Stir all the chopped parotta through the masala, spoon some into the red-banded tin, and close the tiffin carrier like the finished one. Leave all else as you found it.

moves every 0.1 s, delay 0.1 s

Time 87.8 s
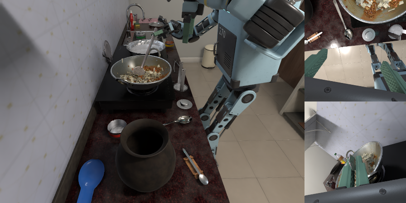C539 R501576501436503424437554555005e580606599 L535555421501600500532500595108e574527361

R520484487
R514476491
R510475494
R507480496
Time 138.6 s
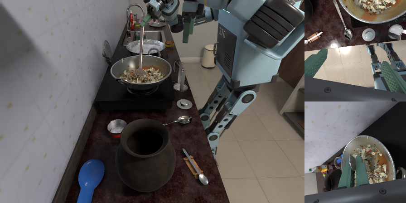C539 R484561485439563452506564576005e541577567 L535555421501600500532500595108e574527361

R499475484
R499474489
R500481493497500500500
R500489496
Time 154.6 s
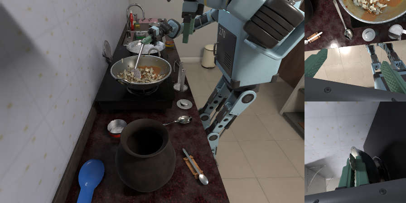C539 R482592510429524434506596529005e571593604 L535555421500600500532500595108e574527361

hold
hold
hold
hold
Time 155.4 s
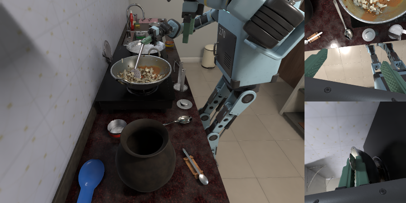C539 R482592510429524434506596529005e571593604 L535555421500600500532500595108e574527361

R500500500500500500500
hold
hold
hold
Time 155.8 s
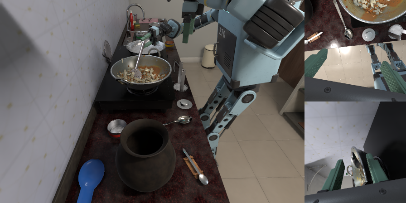C539 R482592510429524434505596528045e570593604 L535555421500600500532500595108e574527361

R501500501
R507498506
R514495512
R521492520
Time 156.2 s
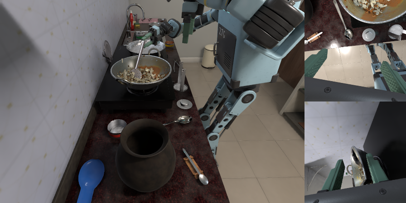C539 R484592512429524434506596528045e572593605 L535555421501600500532500595108e574527361

R526491524500500500504
R526490522504498497500
R524490517508497495508
R520489511512495492500
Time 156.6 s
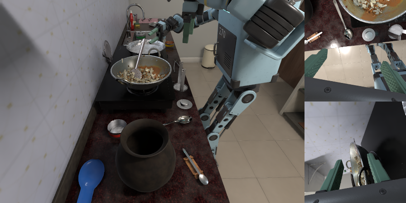C539 R495587522431528434508594532056e580586616 L535555421500600500532500595108e574527361

R517490506516494490507
R515489504517493489500
R516490504517493488508
R516489505517493489500
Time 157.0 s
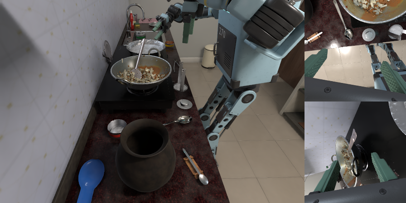C539 R503583525443553438517582554071e578572621 L535555421501600500532500595108e574527361

R516488505517493489507
R517489506517494489500
R517489506517494489508
R517488506517493489500
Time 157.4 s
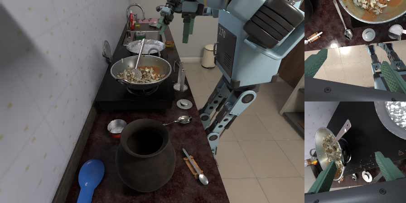C539 R510578528459576450523562575086e570564618 L535555421501600500532500595108e574527361

R516488507517493489507
R516489507517494489500
R516488507517494489507
R517487507517494489500
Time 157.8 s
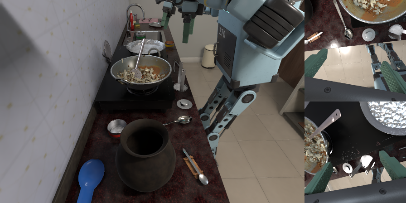C539 R518573531477592468522537590100e561556612 L535555421501600500532500595108e574527361

R517487507517494489507e483476482
R515488507516494490500e488472485
R513489507514495491500e492472488
R510491505511496493500e495478491
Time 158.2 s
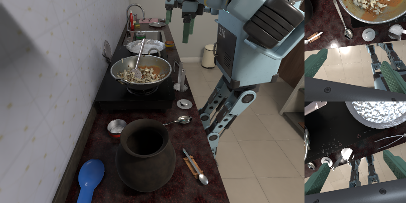C539 R525567534494599491517510598108e554546604 L535555421500600500532500595108e574527361

R507495503507497495500e497487494
R503497502503499498500
hold
hold
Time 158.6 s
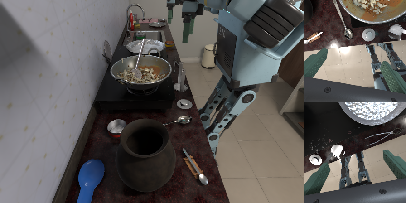C539 R527565535500600500514500599108e553539602 L535555421500600500532500595108e574527361

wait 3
B500501500
B500503500
B500504500
B500505500
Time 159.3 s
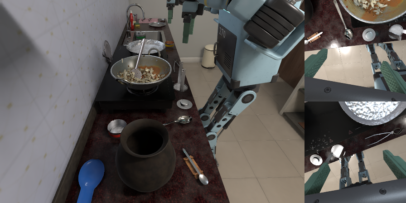C539 R527565535500600500514500599108e553539601 L535555421500600500532500595108e574527361

B500506499
B500507499
B500507500
B501508500
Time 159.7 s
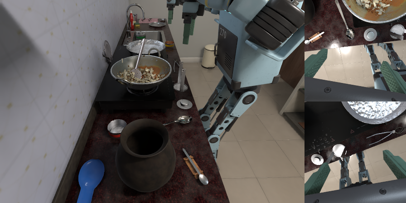C539 R527565532500600500515500599108e553539599 L535555418500600500532500595108e574527358

B501509499
B500510499
B500510499
B500510500
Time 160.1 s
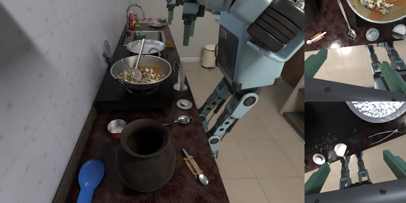C539 R527565528500600500515500599108e553539595 L535555414501600500532500595108e574527354

B500510500
B501510499
B501510499
B500510499
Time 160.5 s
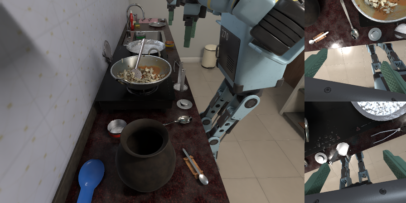C539 R527565524500600500515500599108e553539591 L535555410500600500532500595108e573527350

B500510499
B500510500
B500509500
B501508499
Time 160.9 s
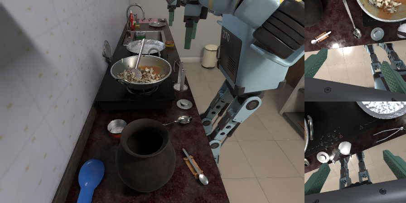C539 R527565519500600500515500599108e554539586 L535555405500600500532500595108e573527346

B501508499
B500507500
B500506500
B500505500
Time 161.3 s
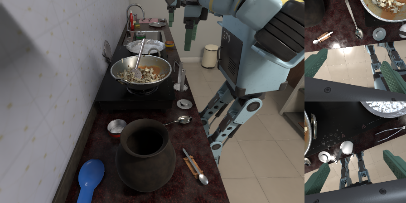C539 R527565516500600500515500599108e554539583 L534555402501600500533500595108e573527342

B500504500
B500503500
hold
hold
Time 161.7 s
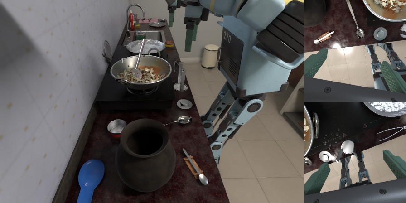C539 R527565515500600500515500599108e554539581 L534555400501600500533500595108e573527340

hold
hold
hold
hold
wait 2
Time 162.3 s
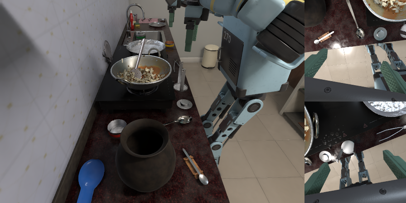C539 R527565515500600500515500599108e554539581 L534555400500600500533500595108e573527340

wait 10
L497508499501499502500
L494518498501499505500
L490530496502498509500
L486539494503497512500
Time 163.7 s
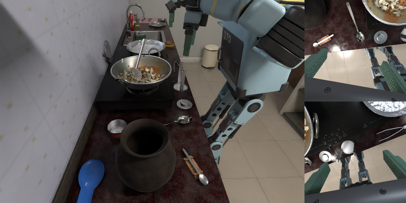C539 R527565515500600500515500599108e554539581 L533560400495600501531501595108e574529339

L484544494504496513500
L484545494504496514500
L484546494504496515500e519520486
L484546494504496515500
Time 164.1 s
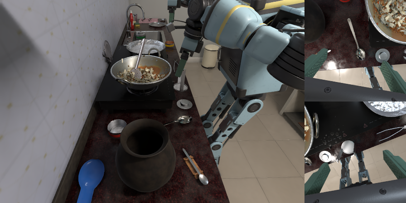C539 R527565515500600500515500599108e554539581 L525580397475597505525502597108e580539332

L483546494504496514500
L483545494504497514500
L483546494504497515500
L482545494504496514500
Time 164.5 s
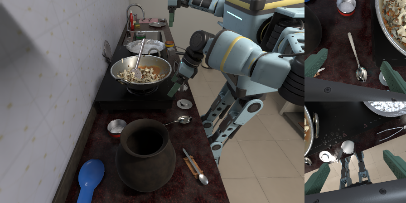C539 R527565515500600500515500599108e553539581 L518601394454588508519501598108e587549328

L479544495503496512500
L475540495503497510500
L471535497502498507500e487513508
L468530498501499504500
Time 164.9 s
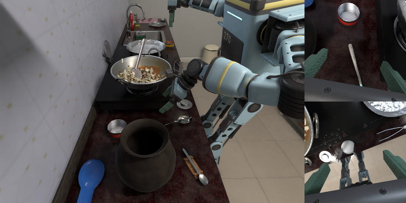C539 R527565515500600500515500599108e553539581 L508619392440579509514500599108e588557328

L466526499
L466525499
L464523499
L465521499
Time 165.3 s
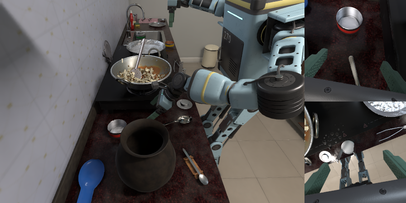C539 R527565515500600500515500599108e554539581 L493631391438578509514500599108e579562334

L467518499
L469514499
L471510499
L473507499
